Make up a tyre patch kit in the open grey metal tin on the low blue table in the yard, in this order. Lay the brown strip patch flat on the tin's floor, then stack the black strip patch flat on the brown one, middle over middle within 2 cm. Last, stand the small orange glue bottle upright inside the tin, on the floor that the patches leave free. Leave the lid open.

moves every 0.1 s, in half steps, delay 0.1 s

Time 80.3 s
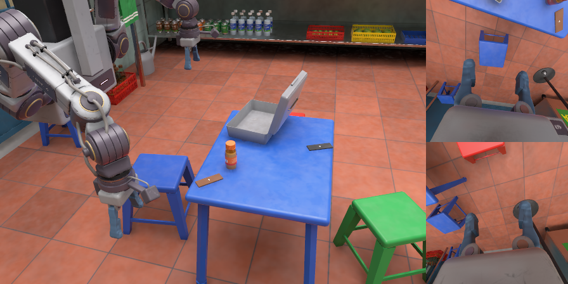C533 R450629375500600500470500405072e405542408 L478607539500600500470500405072e420526531

hold
B500502499
B501507496
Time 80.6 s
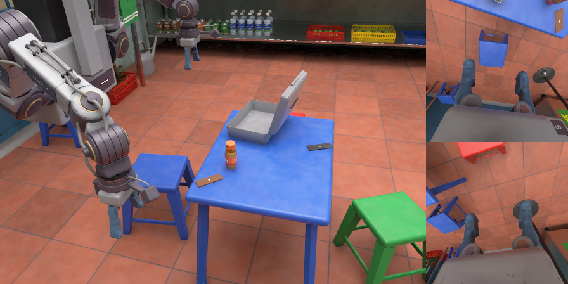C533 R450629375500600500470500405072e405542408 L478607539500600500470500405072e421526531

B503513491
B505521486
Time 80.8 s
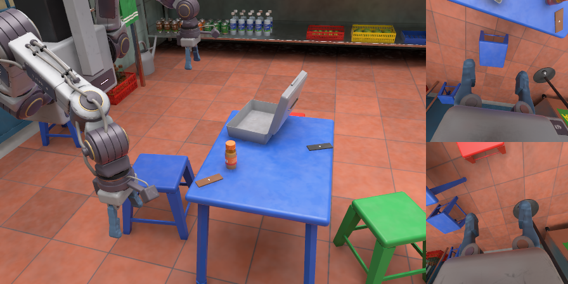C533 R450629376500600500469500405072e405542409 L478607539500600500469500405072e421526531

B507528482
B508534478
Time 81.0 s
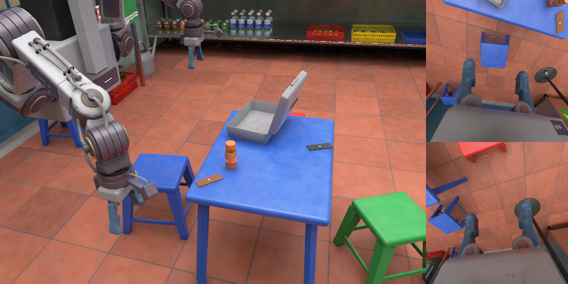C533 R450629379500600500466500406072e406542414 L483607542500600500466500406072e426526536

B509540474
B511546470
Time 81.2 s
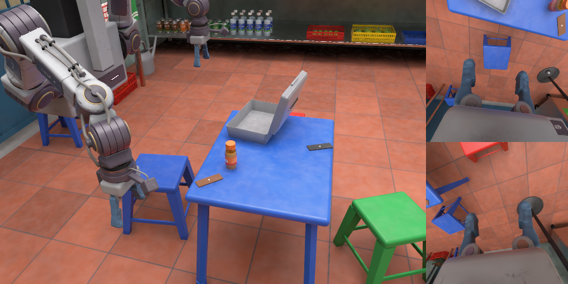C533 R450629383500600500464500407072e407542417 L487607545500600500464500407072e428526539

B512551466
B513556463
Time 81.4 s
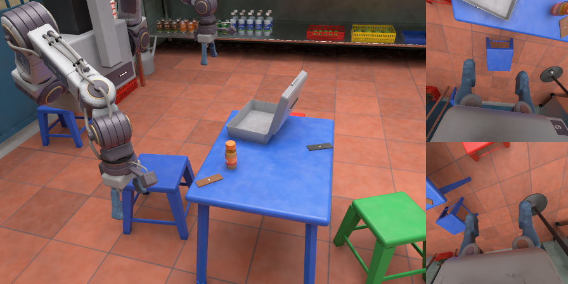C533 R449629389500600500459500409072e408542425 L494607549500600500459500409072e435526545

B515560461
B516564458
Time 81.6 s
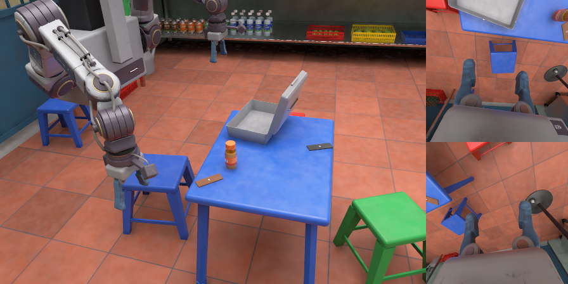C533 R449629396500600500454500411072e410542434 L503607553500600500454500411072e443526553

B517567456
B517569455
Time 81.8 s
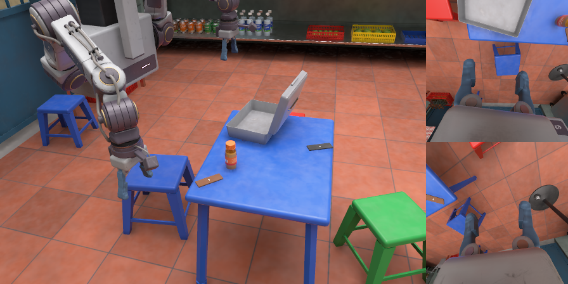C533 R450629404500600500449500414072e413542444 L514607558500600500449500414072e454526560

B518571454
B518572452
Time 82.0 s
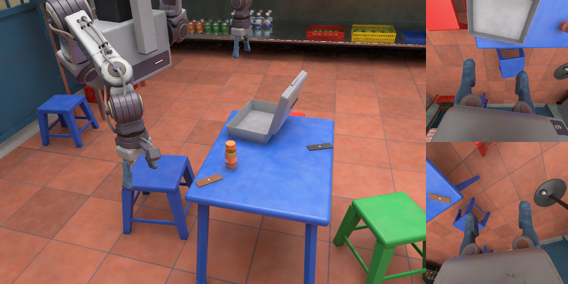C533 R452629415500600500442500419072e419542460 L528607563500600500442500419072e471526572

B519573452
B519572452
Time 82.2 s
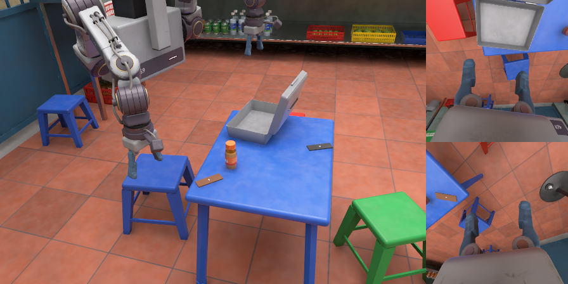C533 R453629422500600500438500422072e422542466 L537607565500600500438500422072e478526576

B518571453
B517570454
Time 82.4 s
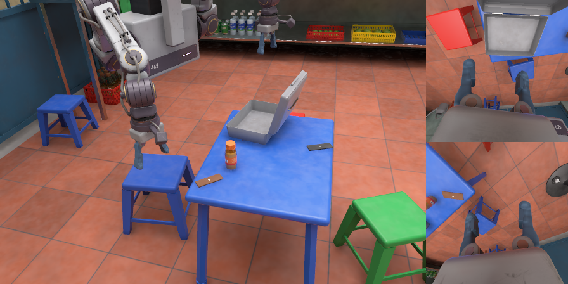C533 R457629433500600500431500428072e430542482 L553607568500600500431500428072e498526585

B517568456
B516565457
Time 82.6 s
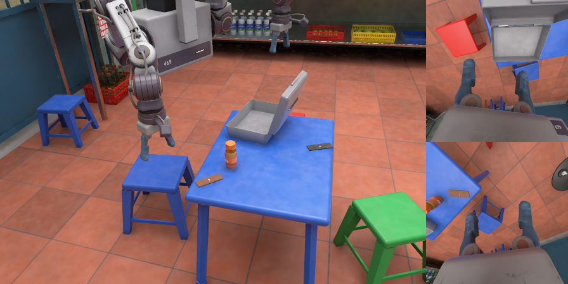C533 R459629439500600500427500431072e434542487 L562607569500600500427500431072e505526588

B515561459
B514557462
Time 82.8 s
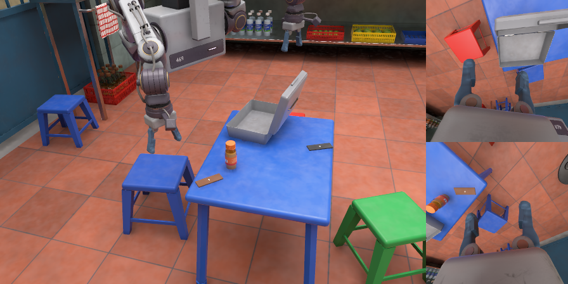C533 R462629446500600500423500436072e440542496 L573607570500600500423500436072e517526592

B513553466
B512548469
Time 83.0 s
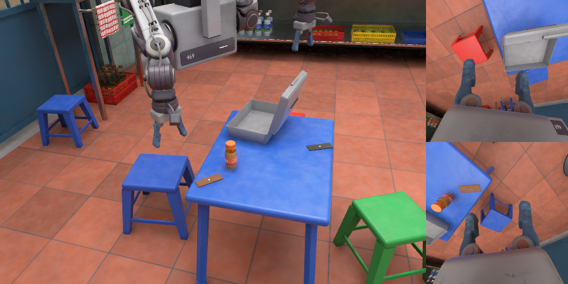C533 R465629452500600500420500440072e446542503 L583607569500600500420500440072e529526595

B510542472
B508536476
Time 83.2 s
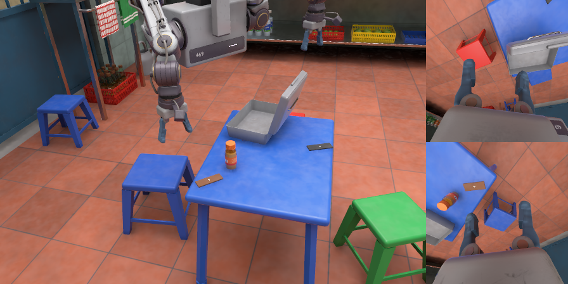C533 R469629457500600500417500444072e452542509 L591607569500600500417500444072e539526597

B506530481
B505523485
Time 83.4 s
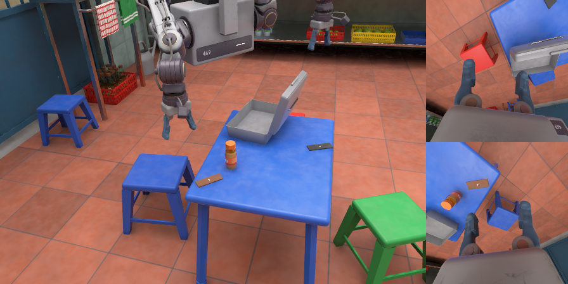C533 R471629461500600500415500447072e456542514 L597607568500600500415500447072e546526598

B504516489
B502510494
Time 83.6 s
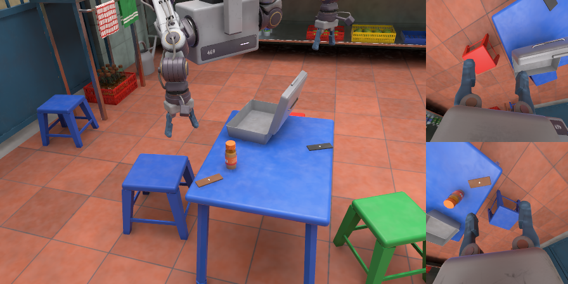C533 R472629463500600500414500448072e459542517 L601607568500600500414500448072e551526599

hold
hold
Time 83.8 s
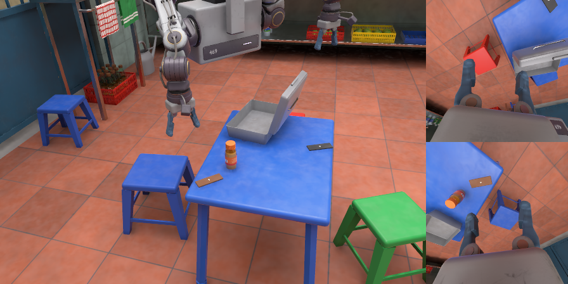C533 R473629463500600500414500449072e461542518 L602607568500600500414500449072e554526600

hold
hold
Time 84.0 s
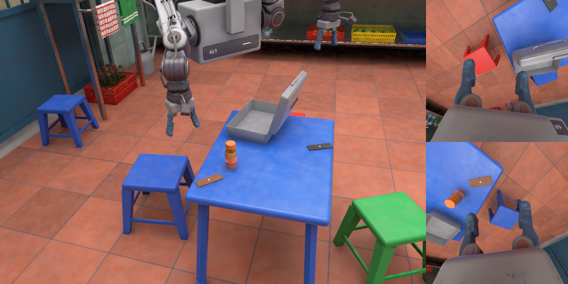C533 R472629464500600500414500449072e461542518 L602607568500600500414500449072e553526600

hold
hold
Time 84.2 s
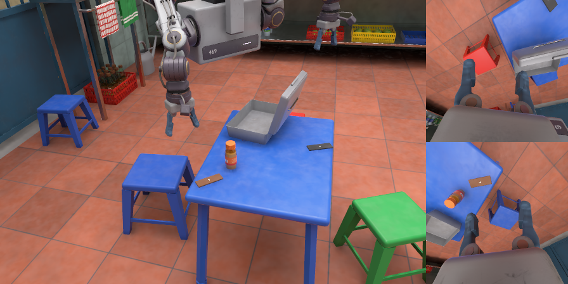C533 R473629463500600500414500449072e461542518 L602607568500600500414500449072e553526600

hold
hold
R503508501500494500482
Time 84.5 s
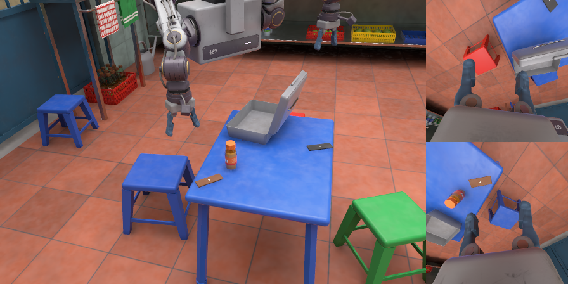C533 R473629464500600500414500449072e461542518 L602607568500600500414500449072e553526600

R505516502503486501500
R511530504503472501500
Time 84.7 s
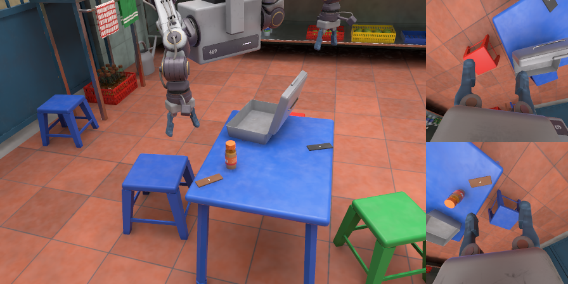C533 R473629464500600500415500448072e461542518 L602607568500600500414500449072e554526600

R513542505503462503500
R518550505503454503500
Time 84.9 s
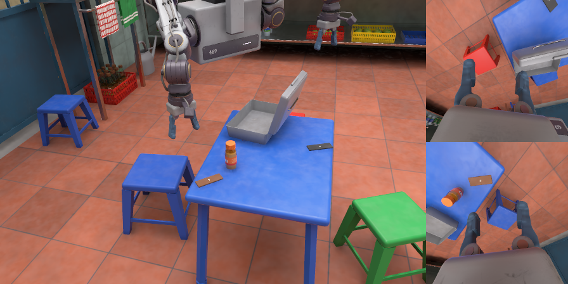C533 R474632464499600501419500441061e462543517 L602607568500600500414500449072e554526600

R518556505504450505500
R520558506504448505500
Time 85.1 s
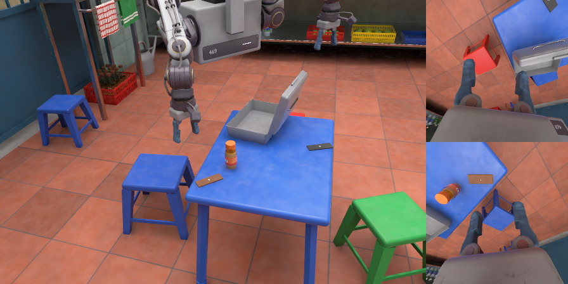C533 R475636464498600502427500432054e464545516 L602607568500600500414500449072e554526600

R520558506504448505500
R520558506502446505500
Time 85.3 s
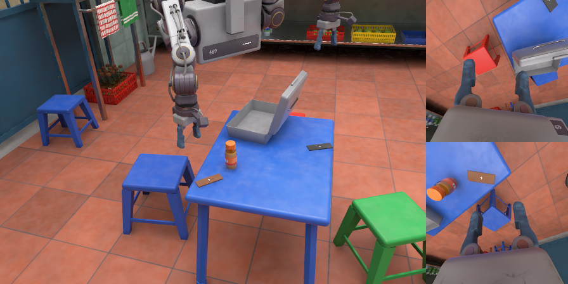C533 R476640465496600503437500422054e467547514 L602607568500600500414500449072e553526600

R518558507502446505500
R518558507502446505500
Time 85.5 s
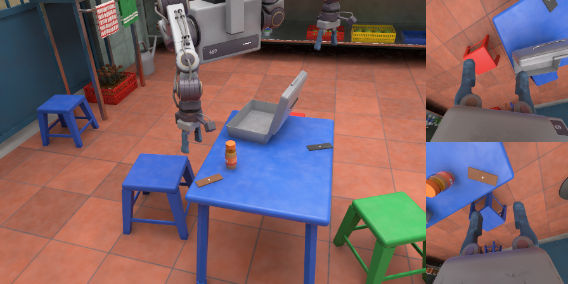C533 R478645465494600503449500414054e470549513 L602607568500600500414500449072e553526600

R518558507502448505500
R519558505502448504500
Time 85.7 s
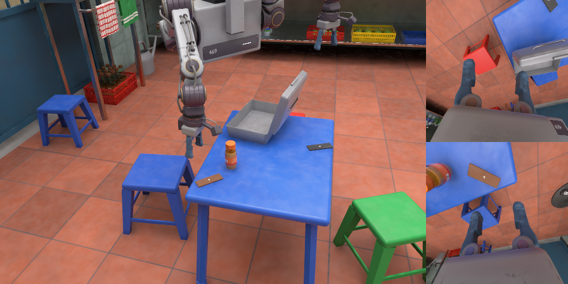C533 R479649466492600503463500407054e473552511 L602607568500600500414500449072e553526600

R519558505500448504500
R519558505500446504500
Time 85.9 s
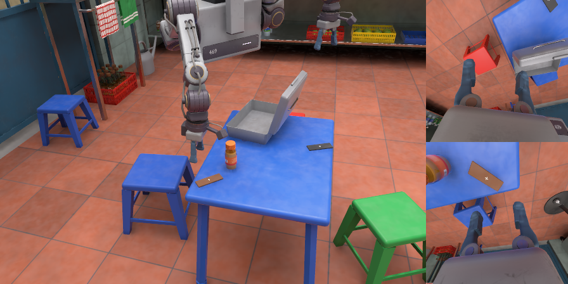C533 R481654466491600502476500403054e476555510 L602607568500600500414500449072e553526600

R520558506501446506500
R520558506501446506500
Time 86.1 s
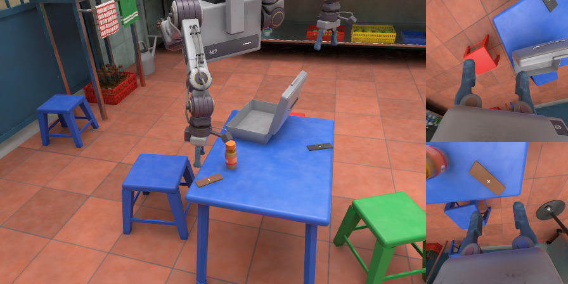C533 R482659466489599501491500400054e479558510 L602607568500600500414500449072e553526600

R520558506499448507500
R519558505498448505500
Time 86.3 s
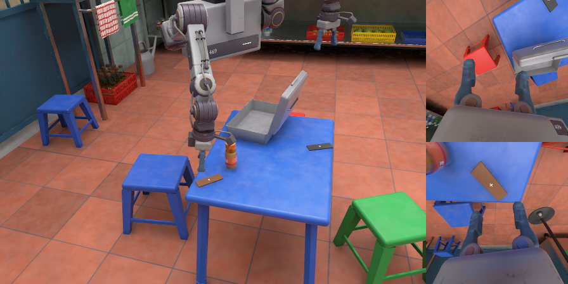C533 R484663467487599500505500400054e483561509 L602607568500600500414500449072e553526600

R518556505498450505500
R517550504498454505500
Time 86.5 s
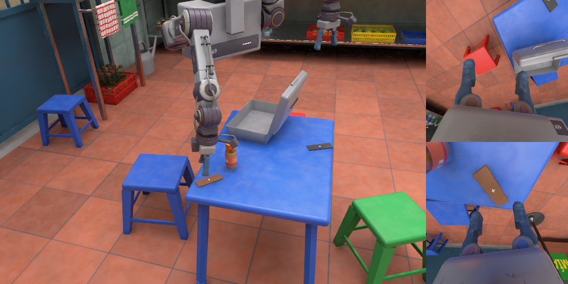C533 R486668467486599497519500402054e486565509 L602607568500600500414500449072e553526600

R515542504497460503500
R512532503499470503500
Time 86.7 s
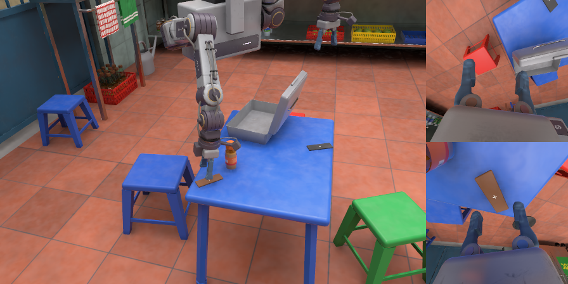C533 R487672468485599495531500405054e489568509 L602607568500600500414500449072e553526600

R508524503499478503500
hold
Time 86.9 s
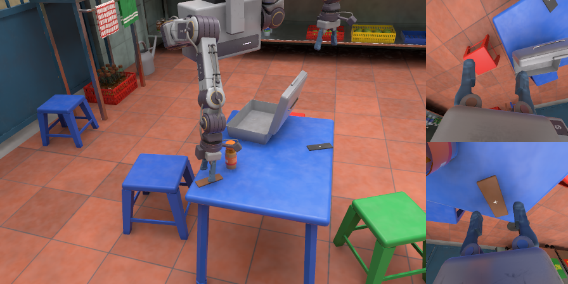C533 R488674468484599494539500408054e491570509 L602607568500600500414500449072e553526600

hold
hold
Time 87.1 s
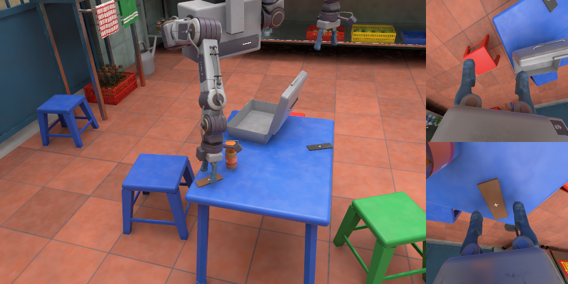C533 R488675468484598493542500409054e492571509 L602607568500600500414500449072e554526600

hold
R500502500500500500491
R500506500
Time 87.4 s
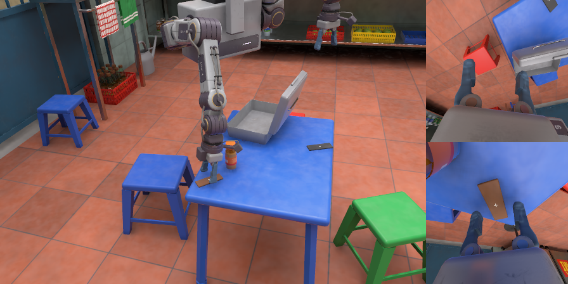C533 R488676468484598493543500410054e492572509 L602607568500600500414500449072e554526600

R500510500500498500500
R501512502
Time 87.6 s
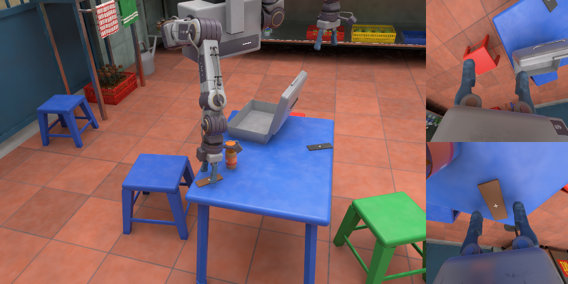C533 R488676468484598493543500410051e492572509 L602607568500600500414500449072e554526600

R499514503
R499514503500498500500
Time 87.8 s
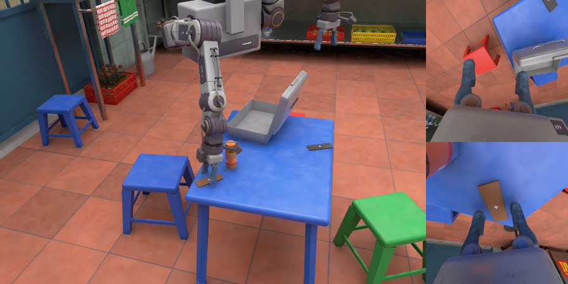C533 R488677468484598492543500410045e492573509 L602607568500600500414500449072e554526600

R498516501
R500516500
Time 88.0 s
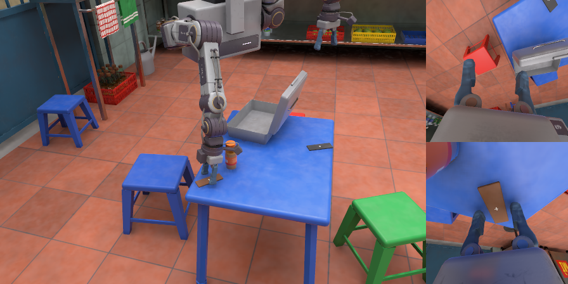C533 R488678468484598492544500410045e492574509 L602607568500600500414500449072e554526600

R500516500
R500516500
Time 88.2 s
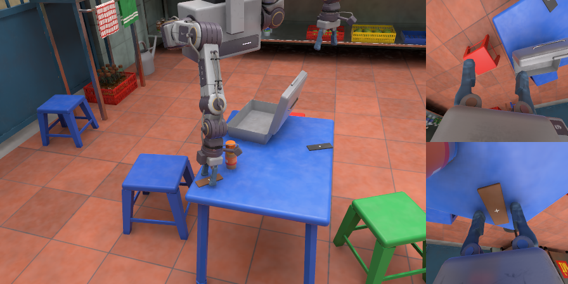C533 R488679468484598492544500410045e492575509 L602607568500600500414500449072e554526600

R500516500
R500500500
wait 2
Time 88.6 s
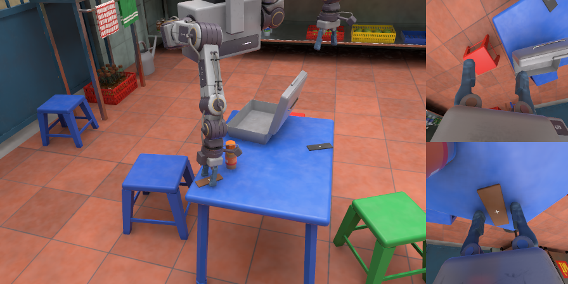C533 R488680468484598492544500410045e492575509 L602607568500600500414500449072e554526600

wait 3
R500500500500500500481
hold
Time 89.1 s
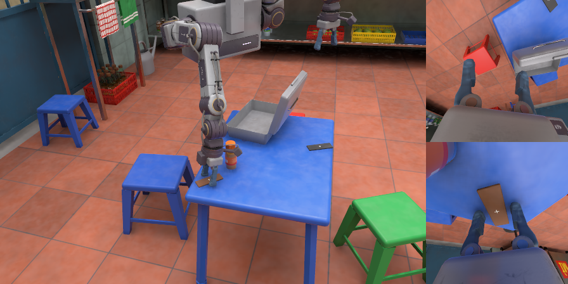C533 R488680468484598492544500410045e492575509 L602607568500600500414500449072e554526600

hold
hold
